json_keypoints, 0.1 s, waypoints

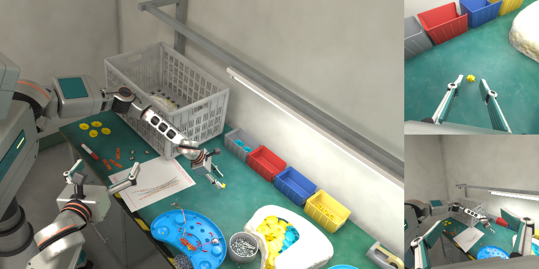R 479 -118 610, 12 98 -13, 98 -9 20, 144. L 809 394 54, 58 13 -80, 4 -99 -14, 46. Camera 710 -816 1346, 0 76 -65, 99 8 9
{"right": {"points": [465.0, -236.5, 625.8, 399.4, -110.8, 594.1, 559.4, -126.0, 626.1]}, "left": {"points": [739.4, 377.7, 150.2, 810.4, 361.1, 49.5, 808.0, 426.1, 58.4]}}

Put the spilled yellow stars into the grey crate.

{"right": {"points": [465.0, -237.1, 625.4, 399.4, -111.2, 594.1, 559.4, -126.6, 626.3]}, "left": {"points": [752.8, 383.4, 131.7, 824.2, 366.5, 31.3, 822.3, 431.5, 40.3]}}
